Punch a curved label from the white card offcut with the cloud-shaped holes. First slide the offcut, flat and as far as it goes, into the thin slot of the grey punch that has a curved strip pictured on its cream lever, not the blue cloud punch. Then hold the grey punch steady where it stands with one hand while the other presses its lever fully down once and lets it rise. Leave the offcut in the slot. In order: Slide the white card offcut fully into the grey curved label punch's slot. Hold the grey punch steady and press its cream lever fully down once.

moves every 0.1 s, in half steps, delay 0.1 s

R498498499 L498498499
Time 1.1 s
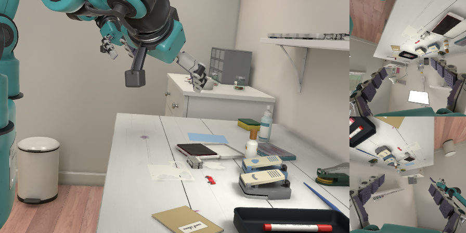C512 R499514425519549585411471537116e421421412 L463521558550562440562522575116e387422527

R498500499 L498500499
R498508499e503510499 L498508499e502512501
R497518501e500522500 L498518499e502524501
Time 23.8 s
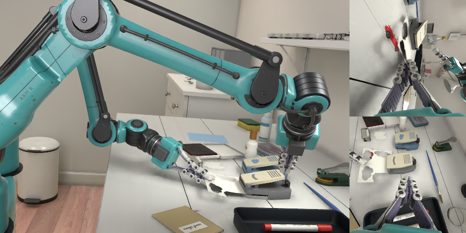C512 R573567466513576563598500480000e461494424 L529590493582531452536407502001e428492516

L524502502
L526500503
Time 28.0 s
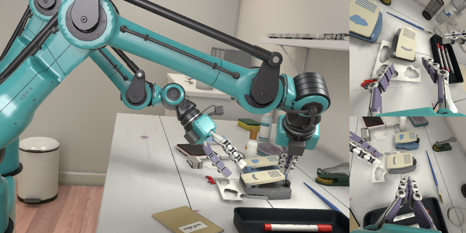C512 R573567466513576563598500480000e461494424 L548581493571567476525445420079e415483508

L549500501545514497500
L547500500547514498511
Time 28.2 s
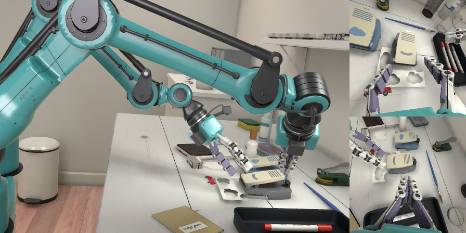C512 R573567466513576563598500480000e461494424 L552581494570569482521456413089e417485506

L549500501546514500500
L548500499546514500510
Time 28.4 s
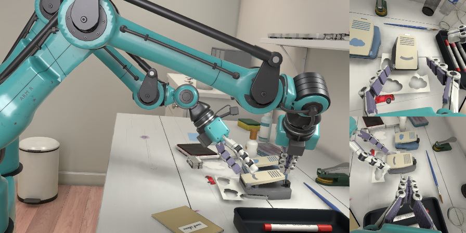C512 R573567466513576563598500480000e461494424 L555581494570570486518464408099e420486505

L549500501544514499500
L545500501542514498503
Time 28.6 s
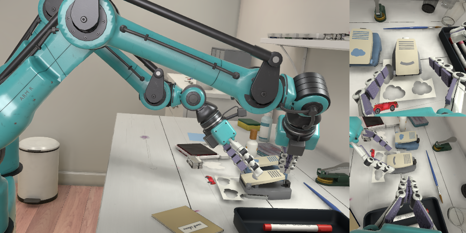C512 R573567466513576563598500480000e461494424 L560582494569572494513480403110e423488504

L536500501535512498500
L524498502526508498500
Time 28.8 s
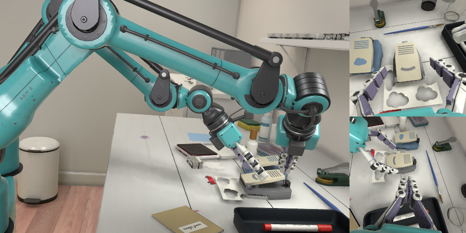C512 R573567466513576563598500480000e461494424 L564582494569572500509491401112e426490502

L513498500
hold
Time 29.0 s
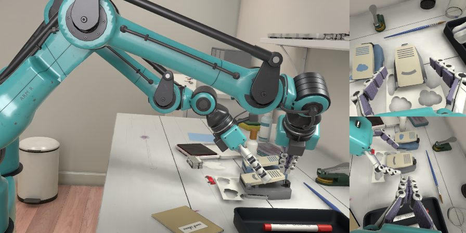C512 R573567466513576563598500480000e461494424 L566582494569572504507499400112e428491501

hold
hold
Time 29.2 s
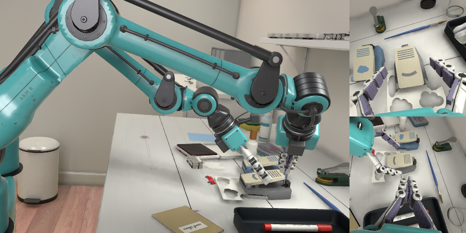C512 R573567466513576563598500480000e461494424 L567582494569572505507500400112e428492501

hold
R501496514 L499498502
R504498530 L501504503
R512500559 L505512503
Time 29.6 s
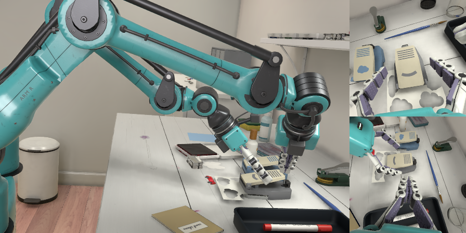C512 R573567466513576563598500480000e461494424 L567583494569572505507500400112e428492501

R516504584 L512518504
R519506603 L514524503
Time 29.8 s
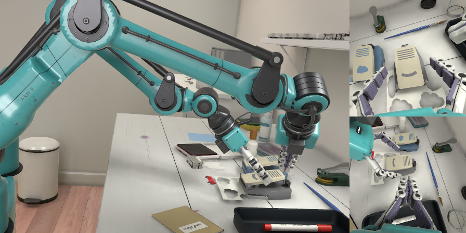C512 R574567470513576563598500480000e462495425 L567583494569572505507500400112e429493501

R521508613 L517526502500502500500
R518514605 L515526501
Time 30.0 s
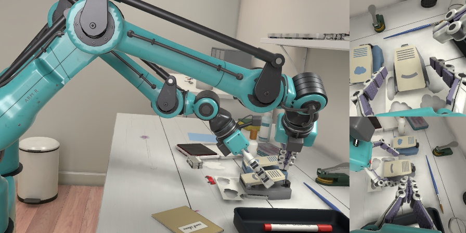C512 R575568475512577563598500480000e464496428 L568585494569572505507500400112e431494501

R516522588 L515526501
R510528558 L511520501
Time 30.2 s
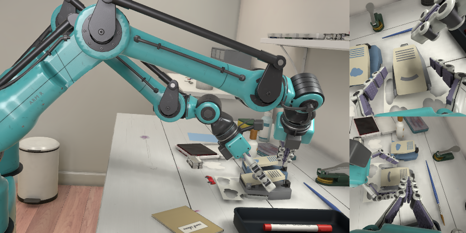C512 R578569487512577563598500480000e466499432 L570588494569572504506500400112e433496501

R504526530 L508514502
R499516511
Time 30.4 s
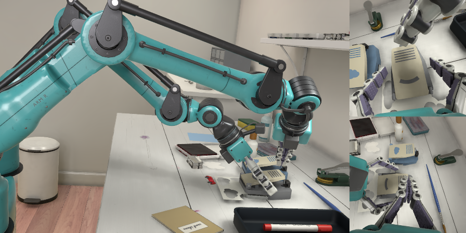C512 R579571492512577563598500480000e468501434 L571590494569572504506500400112e435497501

hold
hold
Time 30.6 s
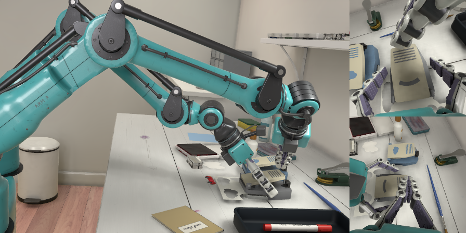C512 R579574494512577563598500480000e468502435 L572591494569572504506500400112e435498501

L497496501500500500471
hold
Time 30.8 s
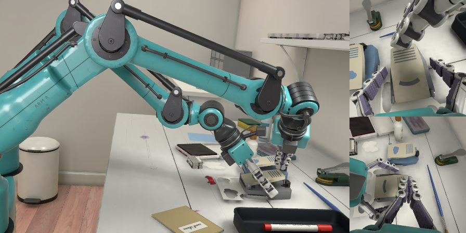C512 R579574494513576563598500480000e468502435 L572591494569572504506500400112e435498501

hold
hold
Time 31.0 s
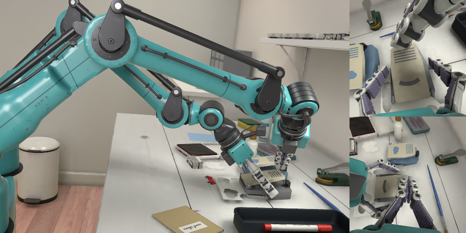C512 R579574494513576563598500480000e468502435 L572591494569572504506500400098e435498501

hold
hold
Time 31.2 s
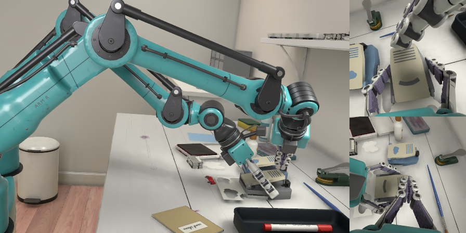C512 R579574494513576563598500480000e468502435 L572591494569572504506500400093e435498501

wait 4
R497512501
R499526502
R500538500
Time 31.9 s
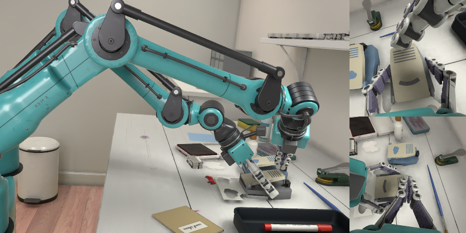C512 R579574494513576563598500480000e468502435 L572591494569572504506500400093e435498501

R502540501
R500546500497500501500
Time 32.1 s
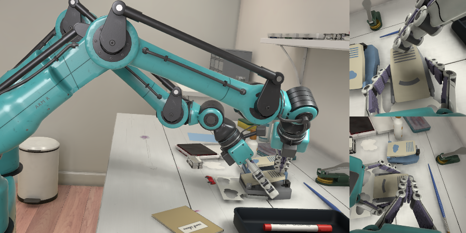C512 R579577494513576564598500480000e469503435 L572591494569572504506500400093e436498501

R500548500
R497544501
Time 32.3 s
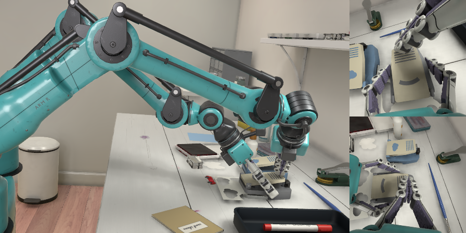C512 R579579494513576564598500480000e470504435 L572591494569572504506500400093e436498501

R497544501
R499544502
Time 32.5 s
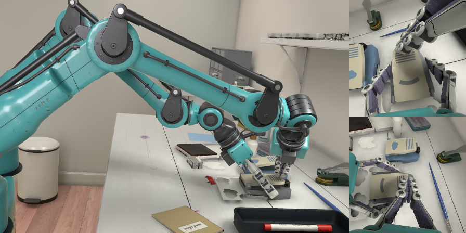C512 R580580494514575564598499480000e470504435 L572591494569572504506500400093e436498501

hold
hold
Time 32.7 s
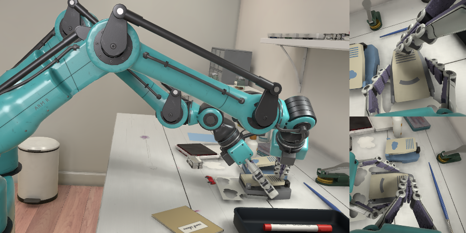C512 R580581494514575565598499480000e471504435 L572591494569572504506500400093e436499501

hold
hold
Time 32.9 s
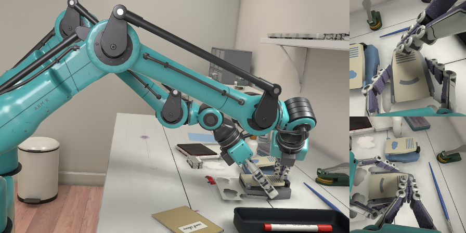C512 R580581494514575565598499480000e471505435 L572591494569572504506500400093e436499501

R499524502
R499518502
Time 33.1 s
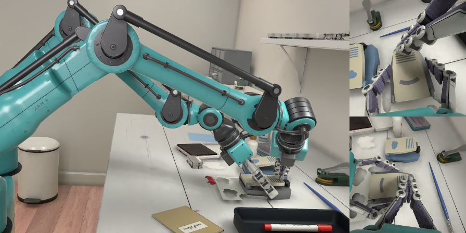C512 R580581494514575565598499480000e471505435 L572591494569572504506500400093e436499501

R499540502
R499568502
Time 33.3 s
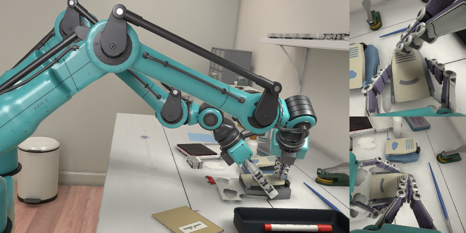C512 R579580494514575565598500480000e471504435 L572591494569572504506500400093e436499501

R499572502
hold
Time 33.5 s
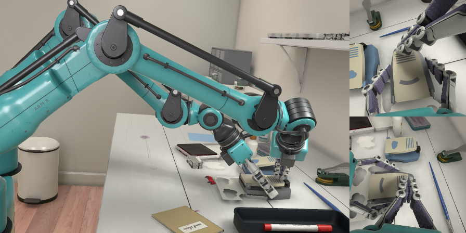C512 R580582494514575565598499480000e471505435 L572591494569572504506500400093e436499501

R502500501500500500500 L502500501
hold
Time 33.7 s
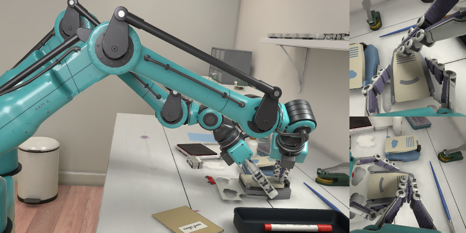C512 R580583494514575565598500480000e471505435 L572591494569572504506500400093e436499501

hold
hold
